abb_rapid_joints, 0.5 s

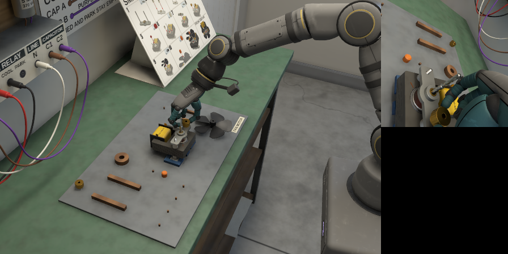R joints 42 33 31 93 23 39 -73, 551 -55 934, 0 0 -100, 77 64 0, 12, tips 12 21 91, 17 56 92, 5 37 59. Torso joints 531. Base. Camera 339 749 1608, 18 -75 -63, -96 -26 3
MoveAbsJ [41.7,33.4,31.1,92.9,23.0,39.2,-73.3], vmax, fine, tool0;
g_MoveTo 12.5;
Set_thumb [12.5,21.4,91.1];
Set_index [17.1,55.6,92.4];
Set_middle [5.3,37.3,59.5];
Set_torso [530.7];
Set_base [0.0,0.0,0.0];

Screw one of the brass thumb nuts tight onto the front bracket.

MoveAbsJ [41.7,33.4,31.1,92.9,22.9,39.2,-73.2], vmax, fine, tool0;
g_MoveTo 0.0;
Set_thumb [8.6,32.0,88.9];
Set_index [21.4,44.1,89.3];
Set_middle [5.3,37.3,59.6];
Set_base [0.2,0.1,0.0];
